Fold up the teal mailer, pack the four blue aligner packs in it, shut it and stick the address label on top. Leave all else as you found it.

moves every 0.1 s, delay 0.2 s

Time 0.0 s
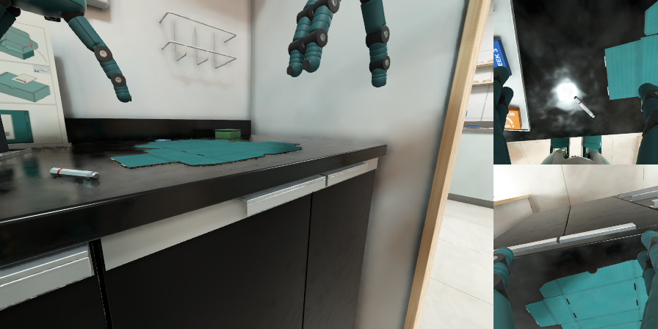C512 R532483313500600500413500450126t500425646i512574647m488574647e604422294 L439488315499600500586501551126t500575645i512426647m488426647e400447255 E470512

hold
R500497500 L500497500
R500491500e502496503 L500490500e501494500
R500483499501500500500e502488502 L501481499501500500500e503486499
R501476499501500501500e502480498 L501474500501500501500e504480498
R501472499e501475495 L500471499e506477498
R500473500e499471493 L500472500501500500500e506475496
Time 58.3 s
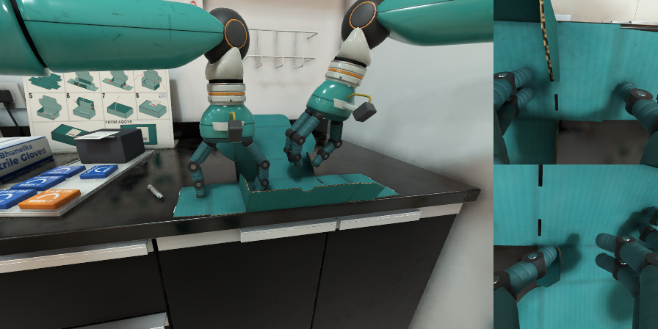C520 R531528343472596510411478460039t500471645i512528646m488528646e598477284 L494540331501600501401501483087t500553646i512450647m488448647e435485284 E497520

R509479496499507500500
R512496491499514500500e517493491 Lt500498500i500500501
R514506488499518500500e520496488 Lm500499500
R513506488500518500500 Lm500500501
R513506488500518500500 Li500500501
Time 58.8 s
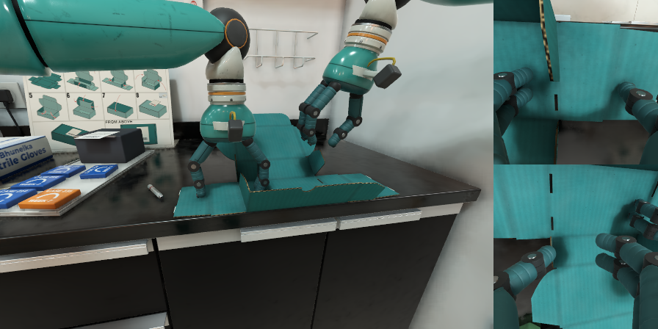C520 R537518340474596512406478473040t500471645i512528646m488528646e604471282 L494539331501600500401501483088t500553646i512449646m488447646e435485284 E497520

R514506488499518500500
R514506488499518500500 Li500499500m500501500
R513505488499518500500
R513506488499518500500
R513506489499518500500 Li500498500m500502500
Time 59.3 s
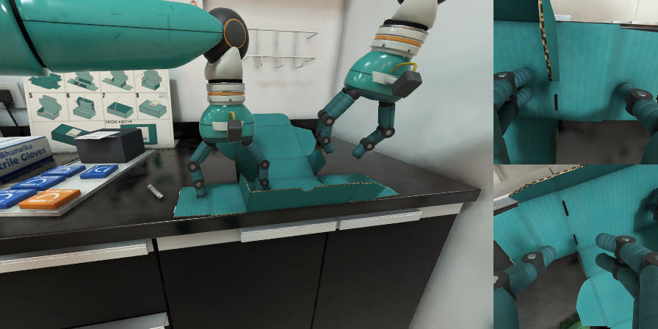C520 R544521333479596520403478506040t500471645i512528646m488528646e613470275 L494540331501600500401501483088t500553645i512449647m488447647e435485284 E497520

R514506488499518500500
R513506488499517500500
R512510490499515500500 Lm500503500
R511516492499512500500 Li500497501
R509525496500507500500
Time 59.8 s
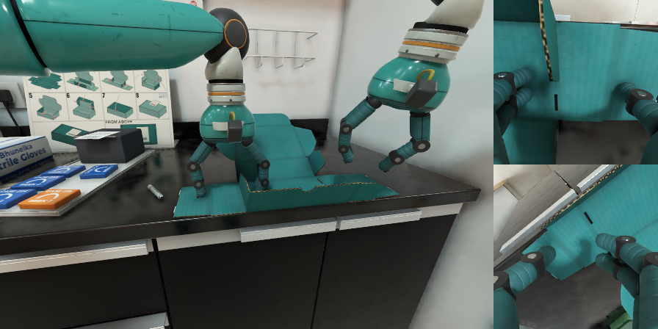C520 R551524327486596524410478538040t500471645i512528646m488528646e620469269 L494540331501600500401501483088t500553645i512449646m488447646e435485284 E497520

R505531500
R499525501
R495514500 Lm500500501
R495506500e497500503 Li500497500m500499500
Li500496500
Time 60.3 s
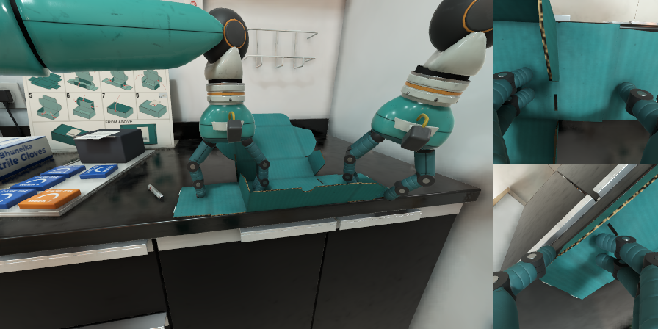C520 R554536325488596525414478546040t500471645i512528646m488528646e622474267 L494540331501600500401501483087t500553645i512449647m488449646e435485284 E497520

hold
hold
R490501499
R480500499499499500500 Lt500499501
R482498505499493500500
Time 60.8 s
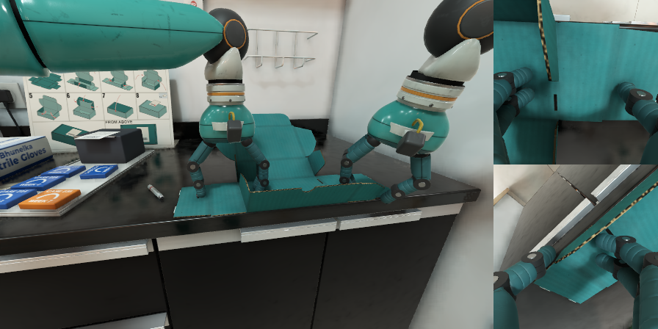C520 R552537325488596525414478546040t500471645i512528646m488528646e621474268 L494540331501600500401501483087t500553645i512449647m488449646e435485284 E497520

R491496514500486500500 Li500496500
R493495517500483500500
R491495516500483500500
R486496514500482500500t500501500
R483497511500483501500 Li500495500
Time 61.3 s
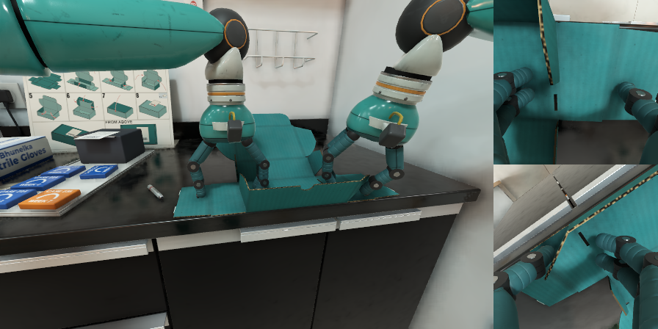C520 R545535329485596522407478531041t500470645i512528646m488528646e616476273 L493540331500600500401501483087t500553646i512449647m488449646e435485284 E497520

R479497505500484501500
R477498499500485500500
R477501493500488500500 Lm500499501
R479503488500491500500
R483506485500495500500t500501500 Lt500500499
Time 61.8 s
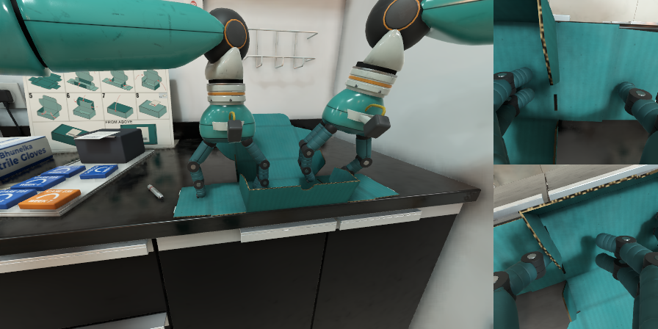C520 R534533332478596516403478498040t500470646i512528646m488528646e609477278 L494540331500600500401501483087t500552646i512449647m488448646e435485284 E497520

R487508484500498500500
R492506489t500501500 Li500502500
R498501498e500497501 Lt500499500i500503500m500498500
R509494512499501500500 Lt500499501i500503500
R517488521499502500500 Li500502500
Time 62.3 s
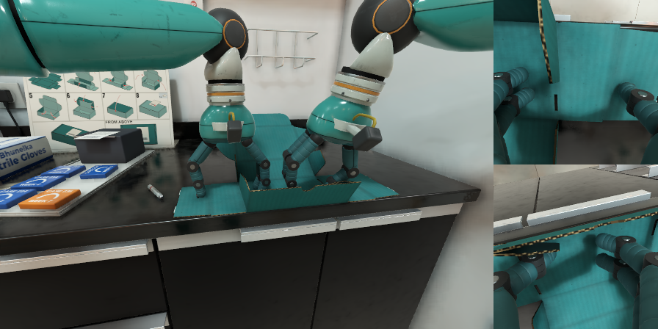C520 R527535325477596515403478492040t500471646i512528646m488528646e606479279 L494540331501600501401501483089t500553645i512445647m488449647e435485284 E497520

R516483518500503500500 Li500503500
R511479510t500499500 Lt500499501m500497501
R507471505 Li500503500
R507466503500499501500
R508478503501493503500 Lt500499501i500501500
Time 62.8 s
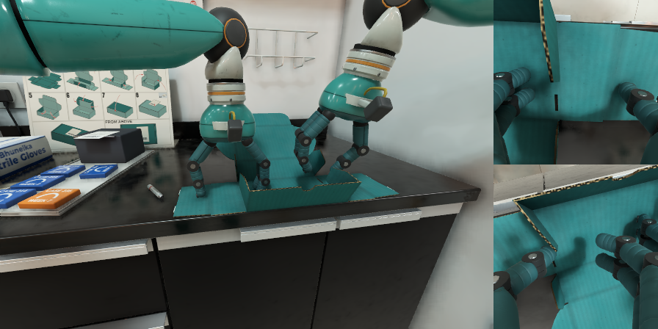C520 R534526331477596515403478495040t500471646i512528646m488528646e608474279 L494539331501600501401501483088t500553645i512447646m488449646e435485284 E497520

R510494504503486504500
R511504505504483505500 Li500499500m500497500
R510503506504482506500
R511504506504482506500 Lm500496500
R510503506504483506500
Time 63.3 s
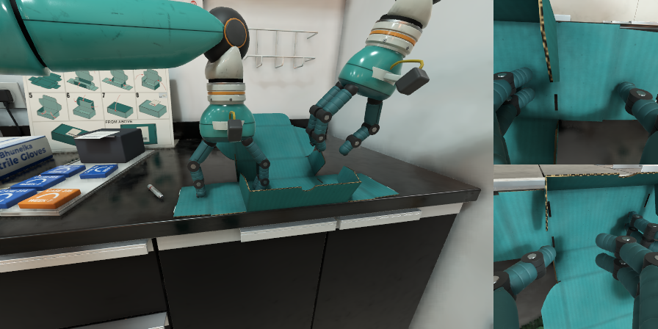C520 R538519333468594514408472474040t500471646i512528646m488528646e612471276 L494539331501600501401501483087t500553646i512449646m488449647e435485284 E497520

R510503506504483506500 Lt500499500
R510503506505482506500
R511504505505482506500e504505496
R510504505504482506500 Lm500496500
R510504506504482506500
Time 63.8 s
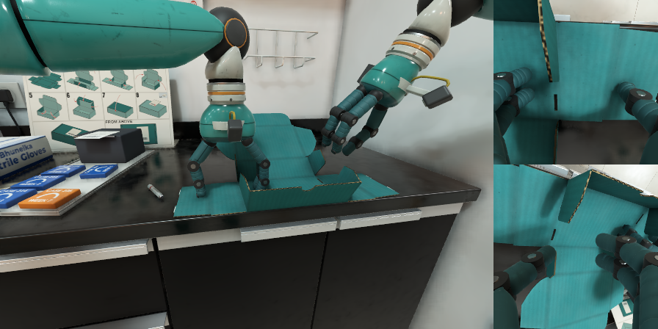C520 R543520336454588509425466443040t500471646i512528646m488528646e616476272 L494539331501600501401501483087t500553646i512448646m488449647e435485284 E497520

R509504506504482506500
R510503506504483505500
R510503506504483505500
R510504506504483506500
R509504506505482506500
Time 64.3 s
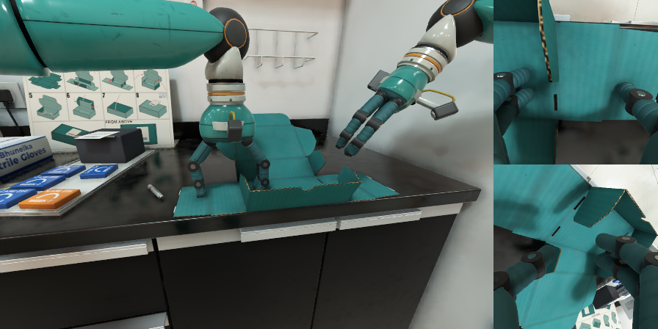C520 R549521338443582498452465420040t500471646i512528646m488528646e616480272 L494540331501600501401501483087t500553646i512448646m488448646e435485284 E497520

R509503506505482506500 Lt500500501m500496500
R509503506504482506500 Lt500500501
R510503506504483505500 Lt500501500
R509503505504484505500 Lt500500499i500500501
R505502503503490503500
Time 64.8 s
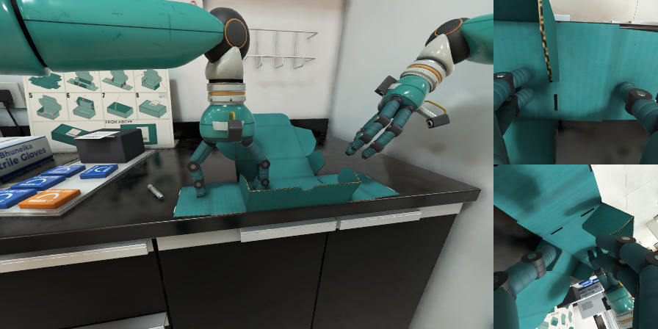C520 R554523341437576485485469406040t500471646i512528646m488528646e610483276 L494540331500600501401500483087t500553646i512448646m488449646e435485284 E497520

R501501502501496501500 Lm500495501
Lt500500501
hold
Lm500496500
hold
hold
